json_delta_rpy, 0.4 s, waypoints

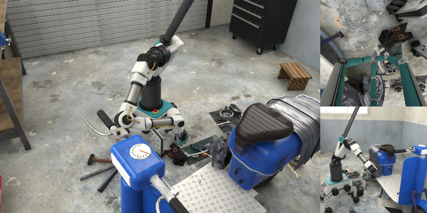R 412 -132 319, 14 20 -97, -37 92 14, 14, tips 0 -13 199, 12 7 200, -11 7 200. Base. Camera 1129 -1244 1680, -50 61 -62, 77 64 0

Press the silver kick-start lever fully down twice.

{"arm": {"position": {"x": -14.2, "y": 45.6, "z": -62.1}, "rotation": {"roll": 2.1, "pitch": 2.0, "yaw": 1.0}, "thumb": {"thumb_x": 0.0, "thumb_y": 0.4, "thumb_z": 0.0}, "index": {"index_x": 0.1, "index_y": -0.3, "index_z": 0.0}, "middle": {"middle_x": 0.5, "middle_y": -0.4, "middle_z": 0.0}}, "base": {"forward": -0.1, "left": 0.0, "turn_left": 0.0}}
